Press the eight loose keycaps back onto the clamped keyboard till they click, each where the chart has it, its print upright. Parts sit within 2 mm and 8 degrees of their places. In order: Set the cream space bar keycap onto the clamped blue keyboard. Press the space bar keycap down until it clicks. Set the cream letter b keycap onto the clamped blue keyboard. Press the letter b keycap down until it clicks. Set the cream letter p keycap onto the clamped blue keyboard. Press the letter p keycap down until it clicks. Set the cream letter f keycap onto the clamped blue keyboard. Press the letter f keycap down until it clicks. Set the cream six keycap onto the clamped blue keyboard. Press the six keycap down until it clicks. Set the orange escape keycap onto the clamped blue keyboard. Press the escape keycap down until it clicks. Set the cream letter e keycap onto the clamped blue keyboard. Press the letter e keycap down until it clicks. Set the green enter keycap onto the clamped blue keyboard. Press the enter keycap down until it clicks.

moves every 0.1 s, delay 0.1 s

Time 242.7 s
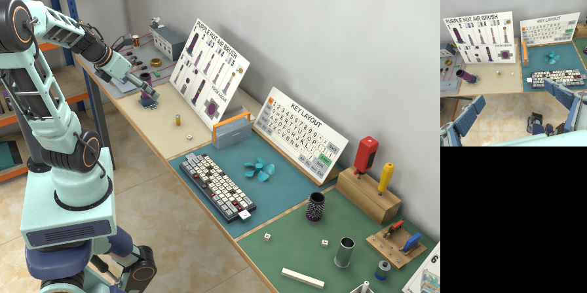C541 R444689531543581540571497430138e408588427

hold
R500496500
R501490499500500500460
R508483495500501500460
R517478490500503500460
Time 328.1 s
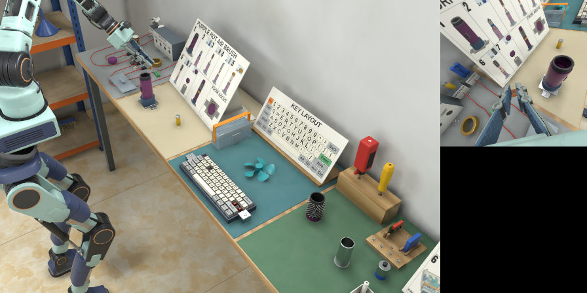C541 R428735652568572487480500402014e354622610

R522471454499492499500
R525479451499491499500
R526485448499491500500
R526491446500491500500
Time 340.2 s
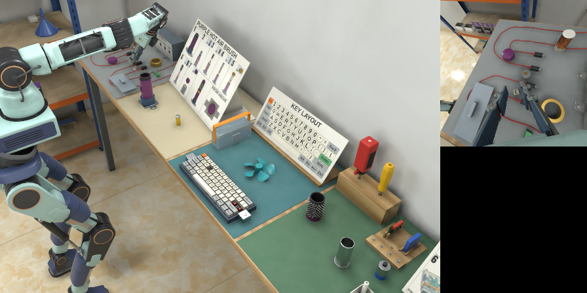C541 R406751690452585522541500591032e417673591

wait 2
R499504501
R498508502
R498511502
R500511501e500510501
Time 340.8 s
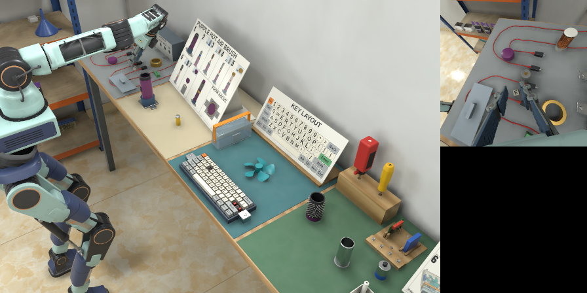C541 R405754690452585522541500591032e417674592

R500511501
R500510501
R500508500
R500505500
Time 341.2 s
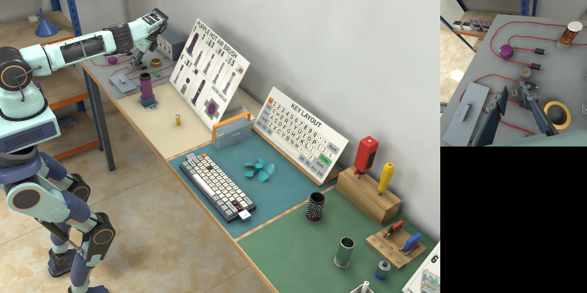C541 R405758691452585522541500591032e416677593

R500503500
hold
R500500500500500500475
hold
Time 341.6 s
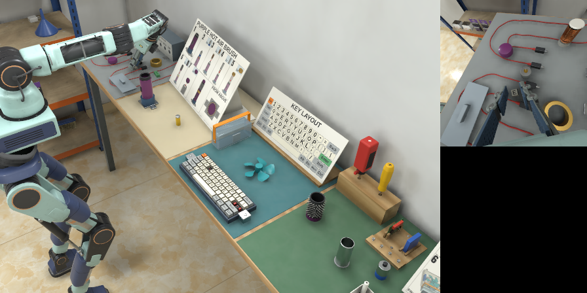C541 R405759690452585522541500591032e416678593

hold
hold
hold
hold
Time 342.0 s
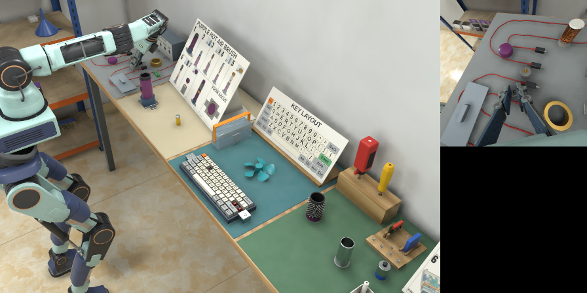C541 R405759690452585522541500591015e416678593

hold
hold
R500496500
R500491500
R501482498500501500500
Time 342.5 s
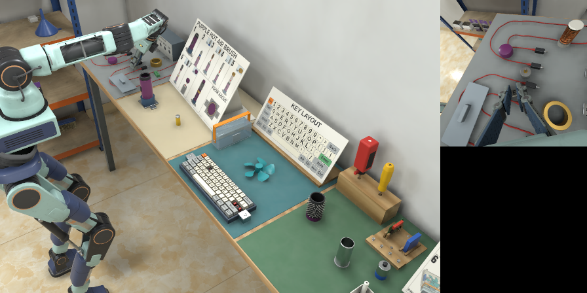C541 R405758691452585522541500591014e416678593

R502473496
R505462491500503500500
R507456484500505501500e514471474
R512453474500508501500e518467461
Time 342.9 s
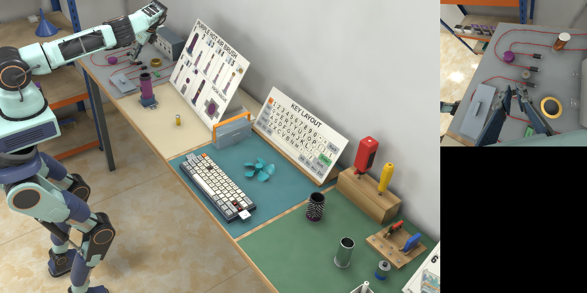C541 R406745688453585524545500590014e419669589

R517455467500511501500e517464452
R521460459500514501500e516465444
R522468454499515501500e511468441
R524475451499516501500e505468439
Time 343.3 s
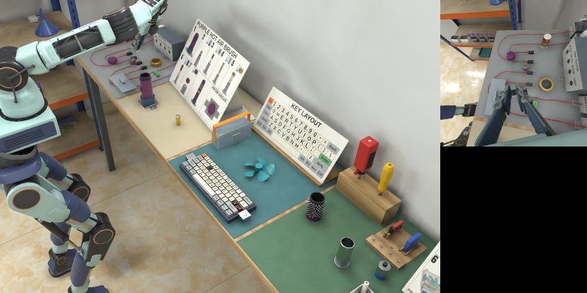C541 R414726672458585533560499580014e427654568

R525481449499517501500e500472439
R526487447499517501500e496476439
R526490446500517500500e491478441
R527494446500518500500e487480443
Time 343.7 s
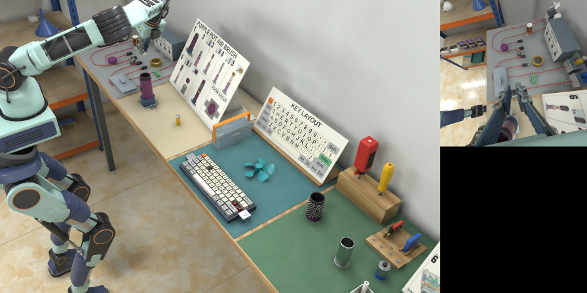C541 R426718650468585542579500561014e427641541

R527498446499519501500e483483447
R527500446499519501500e480484451
R527500445499518500500e477485454
R526500446499518500500e475486458
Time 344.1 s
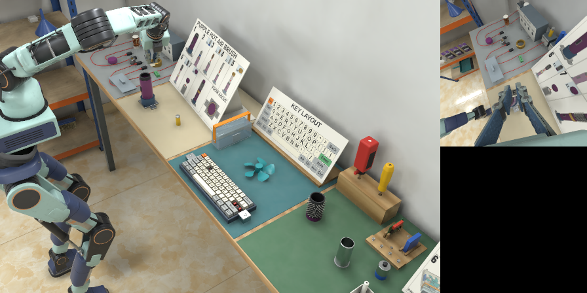C541 R438717626481584550593500536014e420632516

R527501445500519500500e473487461
R527500446500519500500e473488465
R526500447499518500500e473489470
R527500447499518500500e473490474
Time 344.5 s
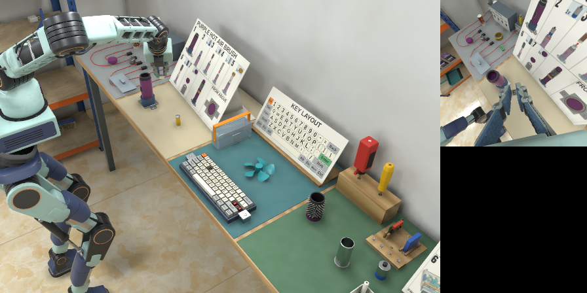C541 R450717603496584553600500508014e409627498

R526501447499519500500e474491477
R527501446500519500500
R527500447500519500500
R527500447500519500500e478493487
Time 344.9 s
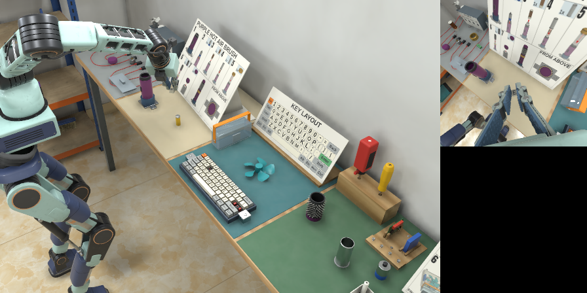C541 R462717579511584553598500480014e398623487

R527500447499519500500e481495489
R527501447499519500500e484496491
R527503448499519500500e487496494
R527506448500519500500e491498495
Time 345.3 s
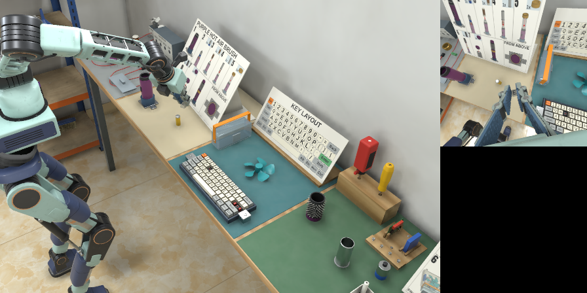C541 R474718556525585547588500453014e389621482

R527510448500519500500e495499497
R526516449499518499500e500502498
R525522452499518499500e504506498
R523530455499517500500e510510498
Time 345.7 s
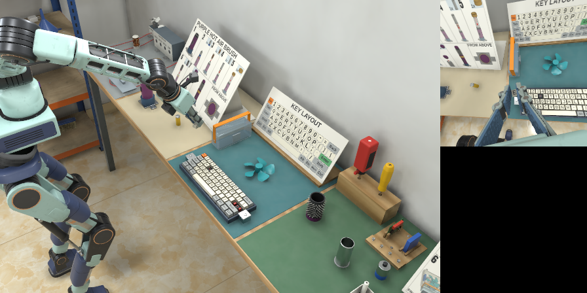C541 R486723534536585539572501431014e387622479

R520537461499514500500
R515539472499510499500
R509537483499507499500
R505531491499504500500
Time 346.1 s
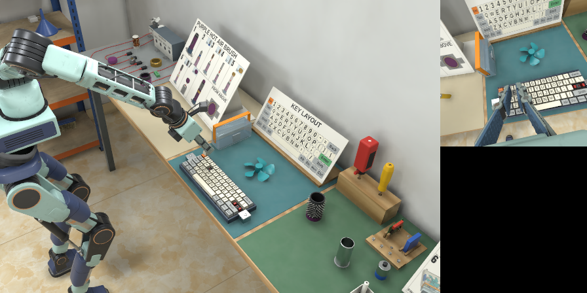C541 R494739519543585531558501419014e392629478

R503525496
R501517499
R500510501
hold
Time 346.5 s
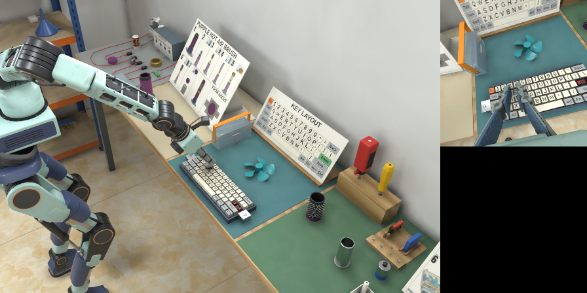C541 R495748517544585530556500417014e397634478

R499501500
hold
hold
hold
R502503501
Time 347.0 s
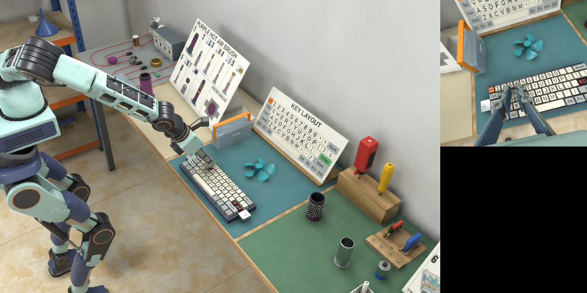C541 R495749517544585530556500417014e398634478

R503506503499500499500
R503508503
R502507502
R501506500
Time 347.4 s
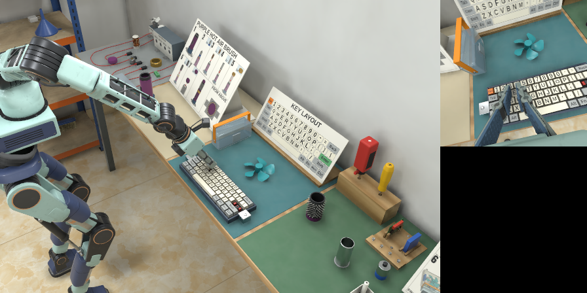C541 R496752518544585529556499417014e399635479

R500505500e500505497
R500503500
R500501500500500500510
R500500500500500500509
